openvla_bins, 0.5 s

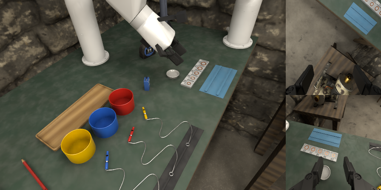R 114 -137 628, 73 62 29, -31 68 -67, 50. L 442 -141 440, -6 77 64, -5 -64 77, 89. Camera 470, -9 -72 -69

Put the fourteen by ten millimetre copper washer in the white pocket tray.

done
